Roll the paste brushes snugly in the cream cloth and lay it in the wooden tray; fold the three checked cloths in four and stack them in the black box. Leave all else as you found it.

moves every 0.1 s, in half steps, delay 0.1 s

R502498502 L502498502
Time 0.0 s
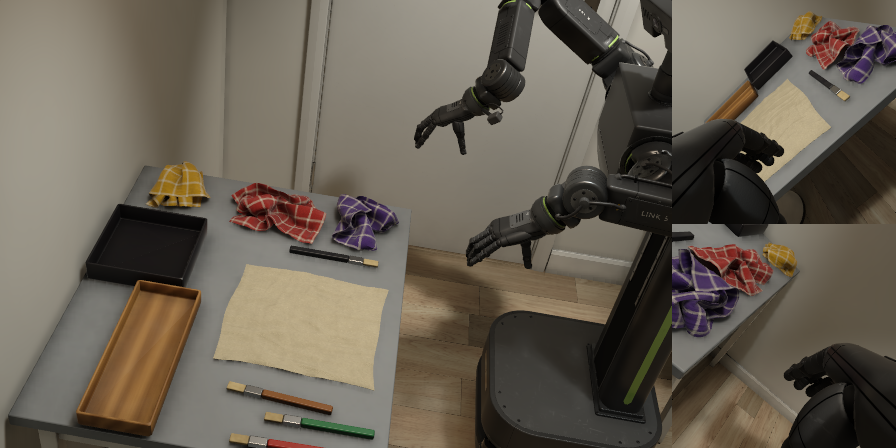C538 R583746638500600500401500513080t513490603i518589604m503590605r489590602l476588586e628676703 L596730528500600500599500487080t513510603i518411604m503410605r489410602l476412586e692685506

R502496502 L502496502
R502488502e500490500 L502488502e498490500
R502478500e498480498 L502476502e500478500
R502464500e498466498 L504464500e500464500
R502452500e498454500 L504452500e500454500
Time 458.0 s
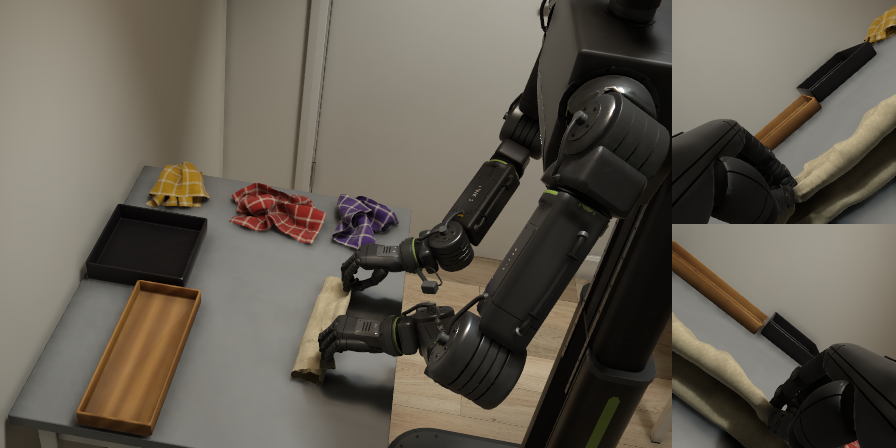C538 R536762537460592501410460517000t513539602i519549605m503547604r489544602l477546592e614701591 L527762498462591515590540482000t511458600i515451606m503454604r489459602l477457592e565685428

hold
hold
hold
R506502501502500502500 L506504501502500502500
R508508499502500504500 L510508499502500504500
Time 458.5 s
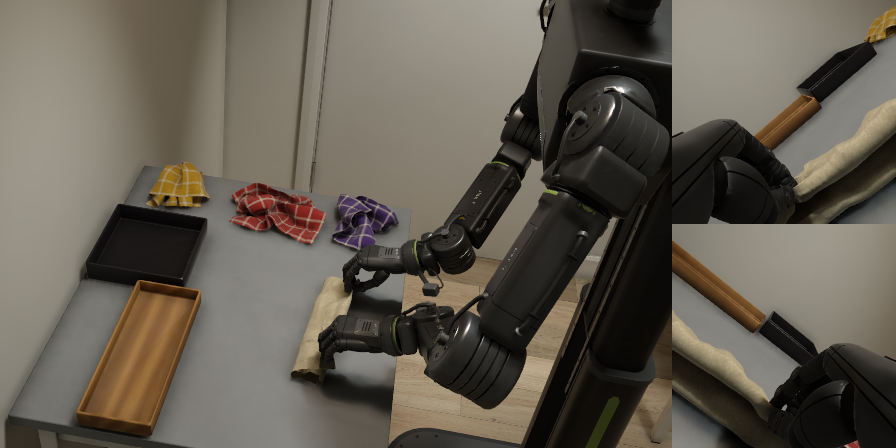C538 R537763537459591501410460518000t513539602i519549605m503547604r489544602l477546592e614701590 L527762498462591515590540482000t511458600i515451606m503454604r489459602l477457592e565685428

R512510499501500506500 L514510499501500506500
R512512499501500506500 L514510497501500506500
R512512499501500508500 L512510499501500506500
R510512499 L510512499501500506500
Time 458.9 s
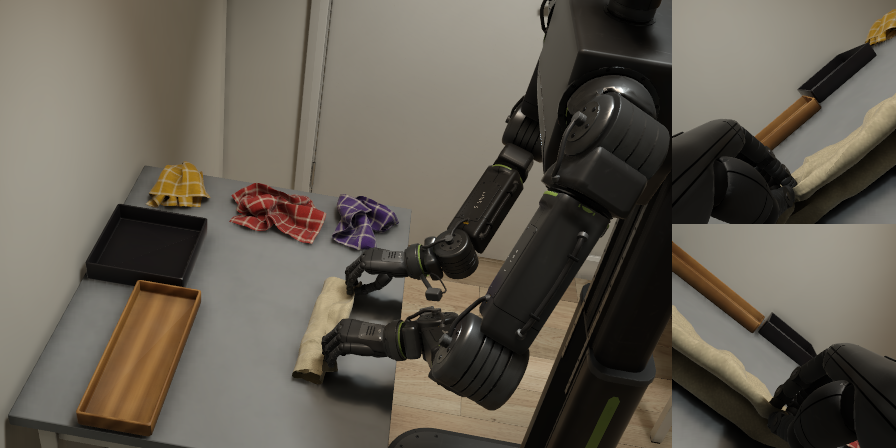C538 R538764537457590502411457518000t513539602i519549605m503547604r489544602l477546592e615702589 L529764497459590516588543482000t511458600i515451606m503454604r489459602l477457592e566686428

R508510499501500506500 L510512499499500506500
R508510499 L510512499499500506500
R508510499502500504500 L508512499
R508512499500500504500 L508512501501500506500
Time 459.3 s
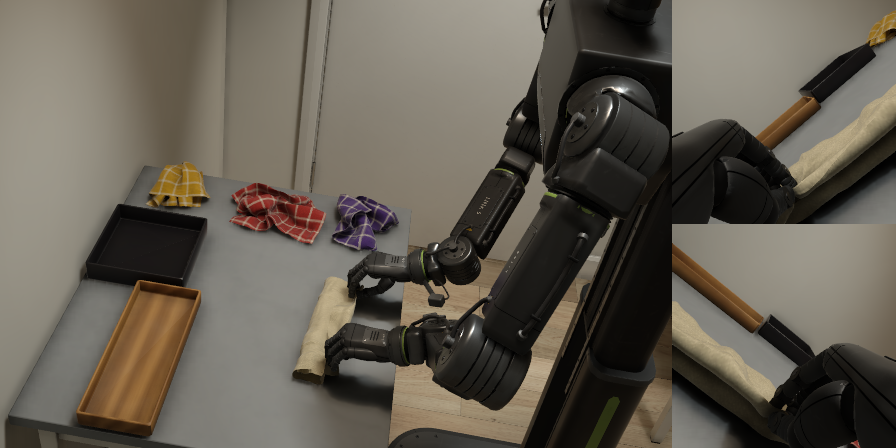C538 R539766537454589503413454517000t513539602i519549605m503547604r489544602l477546592e615702588 L530765497457589516587545482000t511458600i515451606m503454604r489459602l477457592e568688430

R508512501499500506500 L506512501
R506510501 L506512501502500504500
R504508500502500504500
hold
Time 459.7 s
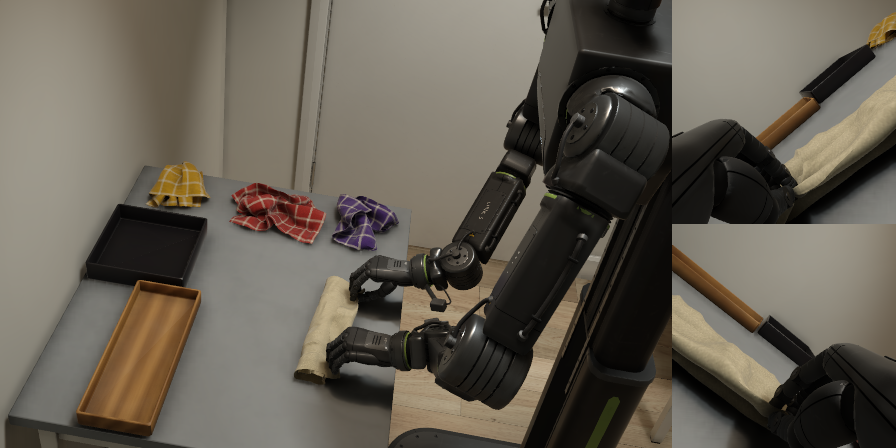C538 R540768537452588503414452517000t513539602i519549605m503547604r489544602l477546592e615702587 L531767497455588516586548483000t511458600i515451606m503454604r489459602l477457592e569689431

hold
hold
R502498500
hold
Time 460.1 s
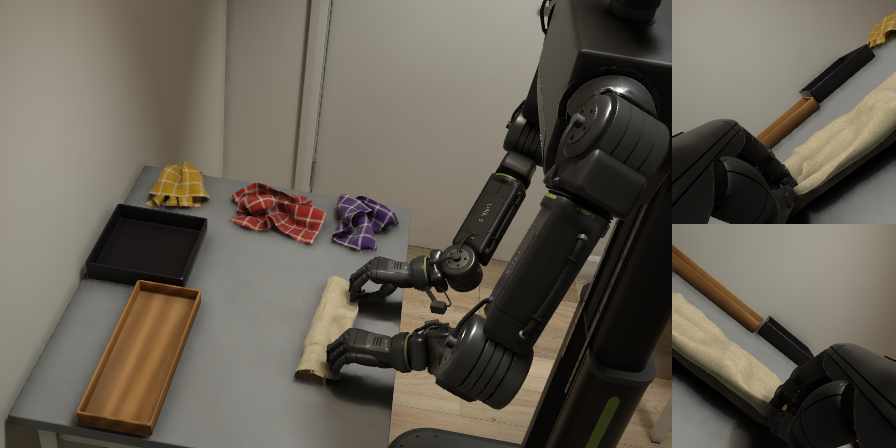C538 R540768537451587503414451517000t513539602i519549605m503547604r489544602l477546592e615702586 L531768497454587517586548483000t511458600i515451606m503454604r489459602l477457592e569689431

hold
R502504500498500496500 L502504500498500496500
R502508500497500490500 L502508500499500492500
R502510500497500488500 L502510500497500488500
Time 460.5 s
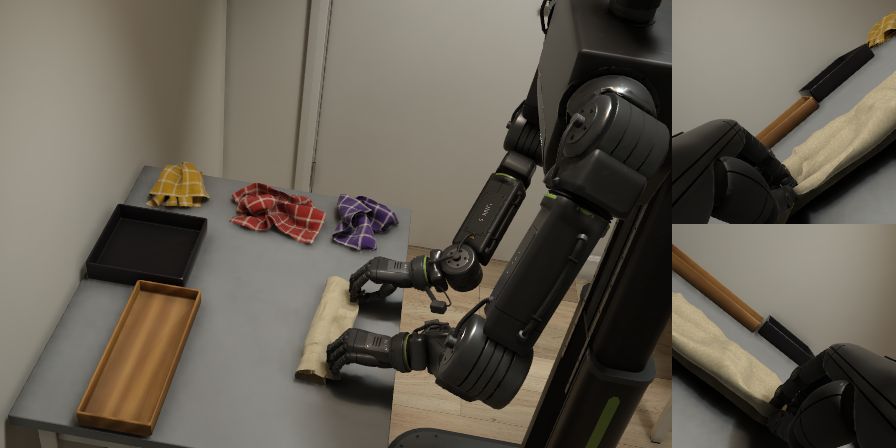C538 R540769536452588503414452517000t513539602i519549605m503547604r489544602l477546592e615702586 L531768497455588516586547482000t511458600i515451606m503454604r489459602l477457592e569689431

R502508500497500486500 L502508500497500486500
Rt501508497i499491497m500498499r500501500l500501500 Lt504490495i502515494m501505498r500498500l499498500
R504502500499500494500t500497500i499497499m500501500r500504500l500504500 Lt502503501i502506498m501500500r500494500l499495500
Rt499490502i499501500m500503501r500506500l500505500 L504500498t501512504i502500499m501496500r500490500l500493500
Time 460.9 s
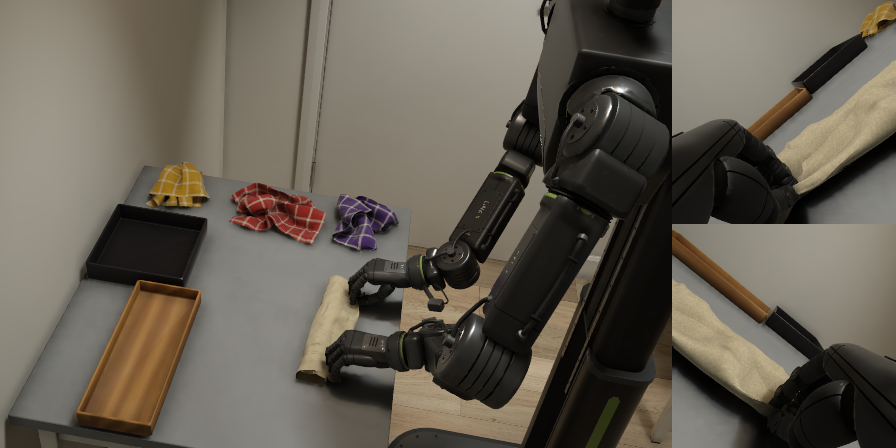C538 R540770536458591502411458518000t513539602i519549605m503547604r489545602l477546592e615702587 L531770497461591515589541482000t512458600i517451606m503454605r489458602l477456592e568689431

R504498500t499489502l500505500 L504498498t500514504i500498499r500492500l500494500
Rt499491502 Lt500514504i500498500m500496501r500496500l500495500
Rt500495501i500503500m500503500r500503500l500504500 Lt500507501i500497500r500497500l500496500
R502498500 Li500497500m500497500l500496500
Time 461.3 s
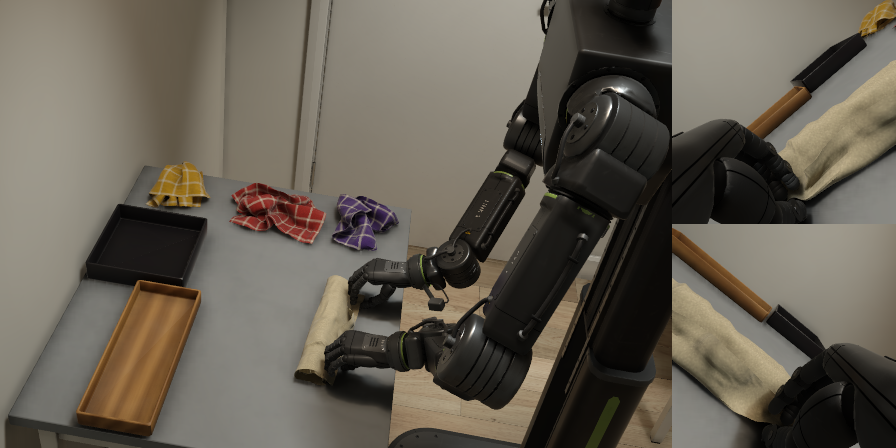C538 R540770536459591502411459518008t512529604i518550605m503550605r489550602l477551592e615702587 L531770497462591515589541482008t513471604i518450605m504450605r489450602l477449592e568689431

R504496500t500498500i500503500m500503500r500503500l500503500 L504498500r500498500
Rt500497500i500503500m500503500r500503500l500503500 L504496500t500502500i500497501m500497500r500497500l500496500
R506494501t500497500i500503500m500503500r500503500 L506494501498500498500i500497500m500497500r500497500
R506490501497500492500t500497500i500503500m500503500r500503500l500503500 L506488501499500492500t500503500i500497500m500497500r500497500l500497500
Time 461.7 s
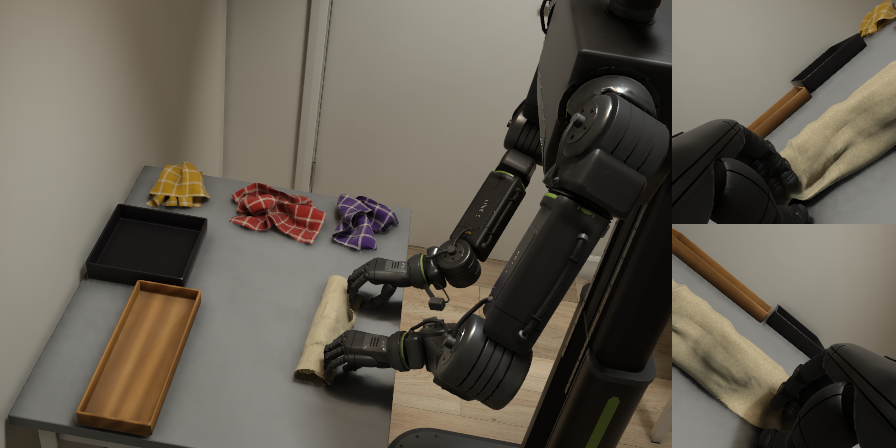C538 R540770536459591502411459518016t512525604i518554605m503554605r489554602l476556592e615702587 L532770497462591515589541482016t513475604i518446605m503446605r489446602l477444592e568689431

R506484501495500485500t500497500i500503500m500503500r500503500l500503500 L506482501497500486500
R506474501494500479500 L506474501498500480500t500503500i500498500m500498500r500497500l500498500e480476478
R506468501494498477500t500497500i500503500m500503500r500503500l500503500 L506468501496500476500t500503500i500498500m500498500l500498500
R506466499492498477500 L506468501496500476500i500497500m500497500r500497500l500497500
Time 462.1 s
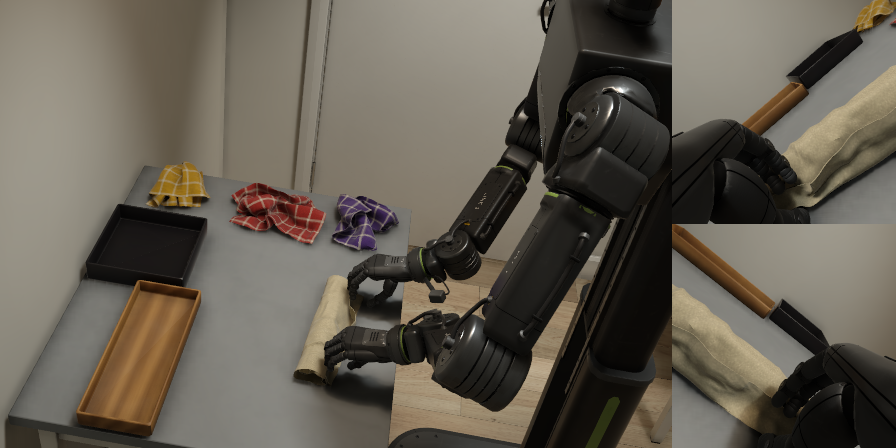C538 R541767536466594500408467519022t512522604i518557605m503557605r489557602l476559592e616702589 L532767497469594514592534482021t512478604i518444605m503444605r489443602l477442592e567687428

R504468500492498475500 L504468500497502474500t500502500
R502472502491500473500 L502474500497502472500
R498476500491500469500t501499500r500501500l501501500 L498476502495500467500t500502500m500499500r500499500l500499500
R494480499491500465500e468494515 L495480506496500463500
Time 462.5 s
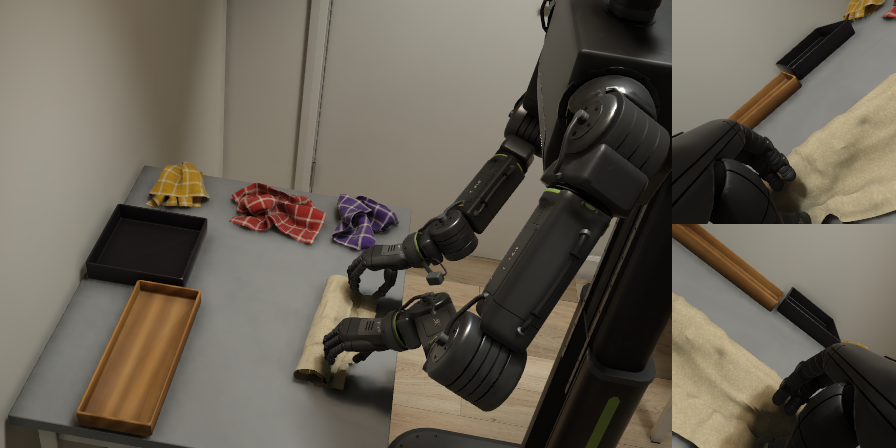C538 R542763536480598495404481520026t512520604i518559605m503559605r489559602l476561592e616701592 L533763497483598512596519481026t512480604i518441605m503441605r489441602l477439592e564682425

R490482497490500463500t500499500i500501500m500501500l500501500 L493482509496500463500i500499500l500499500
R488484497490500463500 L491484513496500461500
R484486494490500463500t500499500l500501500 L490486515496500461500m500499500r500499500
R482486494490500463500 L488486517494500461500e452472517
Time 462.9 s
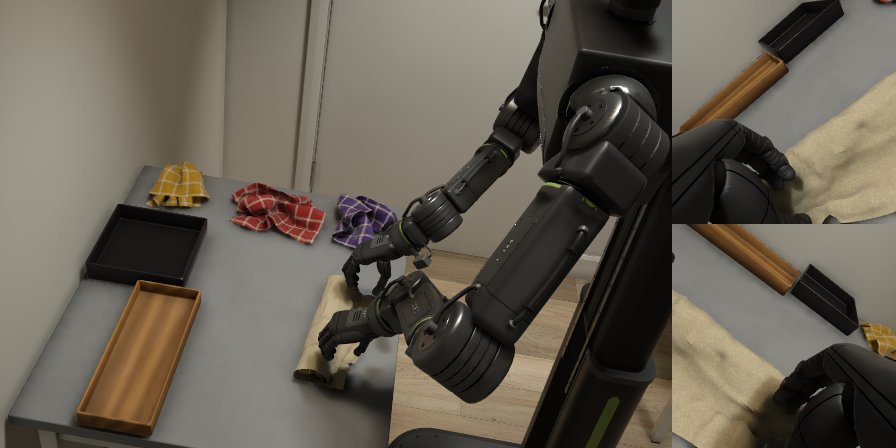C538 R541760536499600490402501521028t513519604i518560605m503560605r489560602l477562592e611700594 L533760498503599510598499481028t512481604i518440605m503440605r489440602l477438592e559678424

R481488492490500463500t500499500i500501500m500501500r500501500 L486488519494500461500t500501500i500499500l500499500e449472523
R477492492490500463500 L484490521494500461500e449474529
R475492491489500465500 L484494522496500463500e453476531
R482494494492500475500 L488494517497500474500
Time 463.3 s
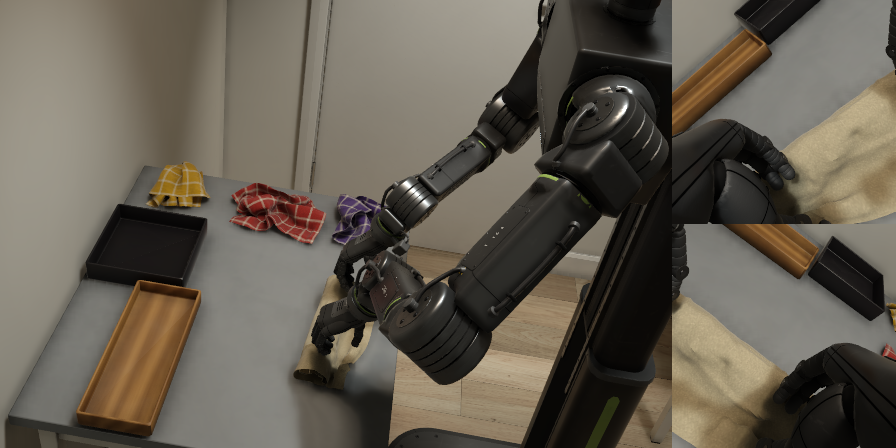C538 R538759534519597485405522520029t513518604i518561605m503561605r489561602l477562592e604700593 L531759501524597507596478481029t512482604i518439605m503440605r489439602l477437592e551674427

R490496497
hold
hold
hold
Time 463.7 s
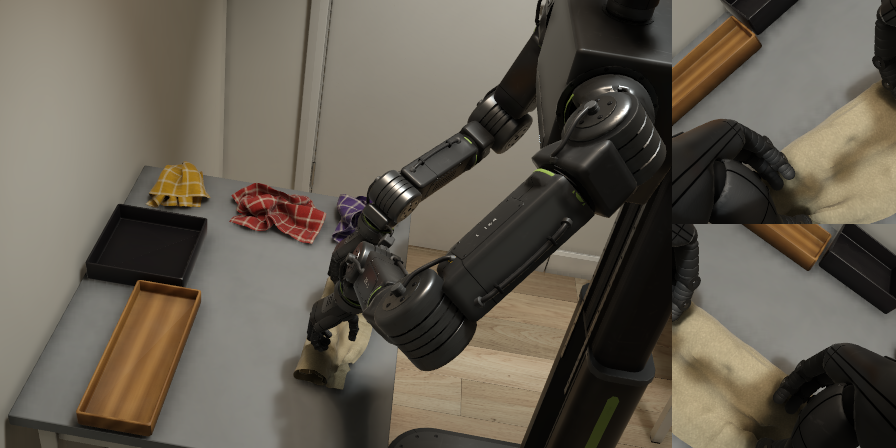C538 R537758534527595482407531519030t513518604i518561605m503561605r489561602l477562592e599699592 L530758502532594506593469482030t512482604i518439605m503440605r489439602l477437592e547672430

hold
R502486520502498504500t500499500i500501500m500501500r500501500l500501500 L497498506499500506500t501503500i500498500m500497500r500497500l500497500
R502470540505498509500t500498500i500502500m500502500r500502500l500502500 L493494509499502512500i500497500
R502460557509498513500l500502500 L490492515498502516500t500505500i500496500m500495500r500495500l500496500
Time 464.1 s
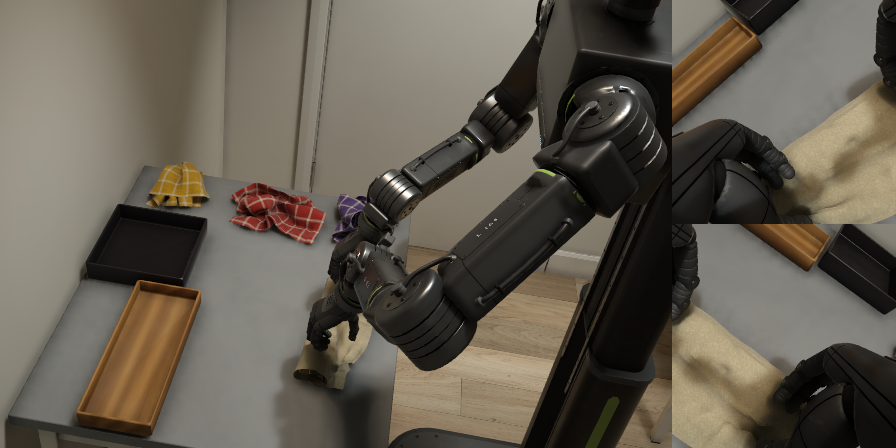C538 R536757535527595483406530519030t513518604i518561605m503561605r489562602l477563592e599699592 L529758502531595506594470482032t513483604i518438605m503438605r489438602l477436592e547672430

R502456564509498515500t500497500i500502500m500502500r501502500l500503500 L492492517498502518500t500502500m500498500r500498500l500498500
R501458566509498515500l500502500 L492494521498502518500t500505500i500496500m500496500r500496500l500496500
R499460568509498515500r500501500e516476558 L492494521498502518500t500502500i500498500m500498500r500498500l500498500
R499462568509498515500e514472560 L492496521498500516500t500503500i500497500m500497500r500497500l500497500
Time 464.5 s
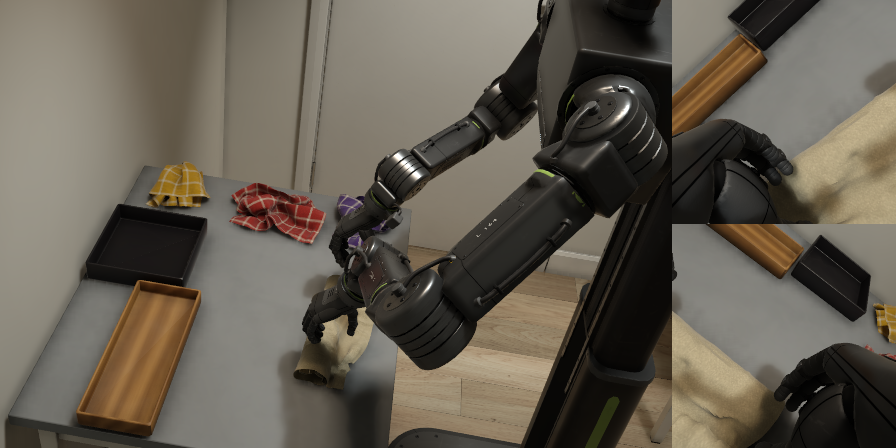C538 R536752543520597487405523519035t512515604i518563605m503563605r490564602l477566592e602697600 L528757505524597504596478481039t513487604i518435605m503435605r489434602l477432592e547673432

R497464570509496513500 L492498523498500516500t500502500
R499464570509496513500 L491500525499500514500t500502500i500498500m500498500r500498500l500498500
R499466572509494511500 L493502527499502514500t500502500i500498500r500498500
R499468572507494511500 L495502530499502514500m500499500
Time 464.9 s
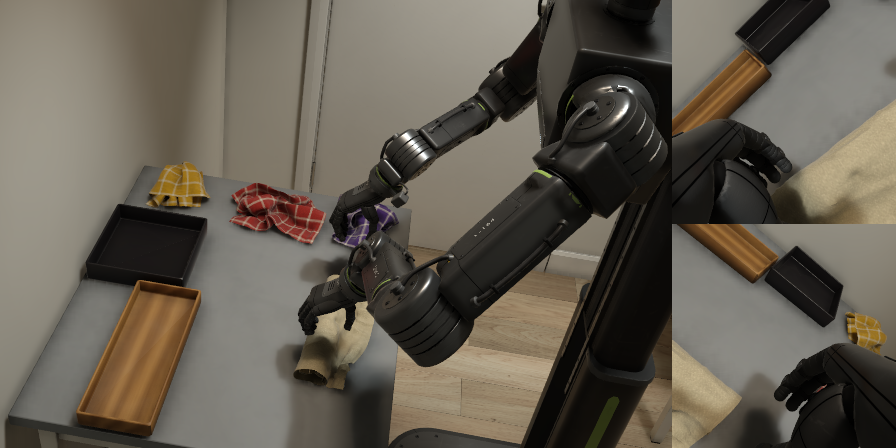C538 R535745556512599492403513518036t512515604i518564605m503564605r489564602l477566592e605692609 L525757509515599503597486481046t512490604i518431605m503431605r489431602l477429592e548675435

R497470572507494511500 L495504530499500514500m500499500l500499500
R497470572507496513500 L495506532499500514500t500501500m500499500
R497470572507496513500 L495508532499500514500t500501500i500499500m500499500r500499500
R497474574509494513500 L496510536499502514500m500499500
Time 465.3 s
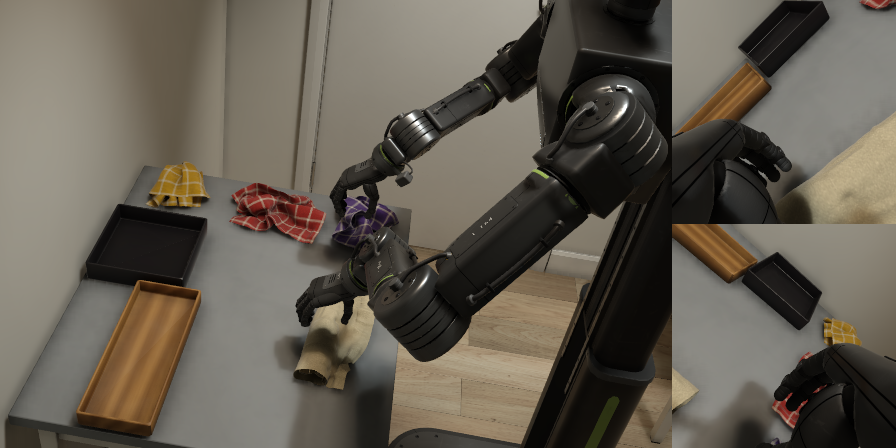C538 R534740568506600496401507516036t512515604i518564605m503564605r489564602l477566592e608686618 L524758514507600502598493480048t512491604i518430605m503430605r489430602l477428592e548678439

R497476572507494511500 L497512534499502514500
R499484552505496509500 L499508526
Le496504518
hold
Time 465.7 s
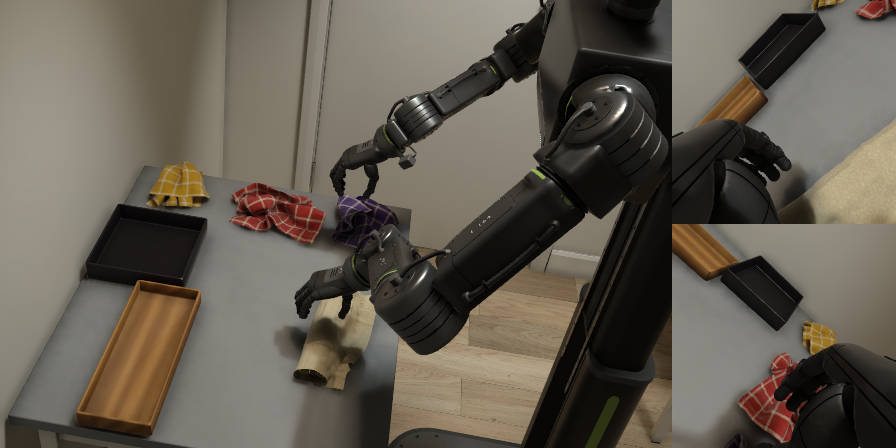C538 R534737578500600500401500513036t512515604i518564605m503564605r489564602l477566592e611680626 L523760519501600501598499479049t512491604i518430605m503430605r489429602l477428592e548681445

hold
hold
hold
R502498500
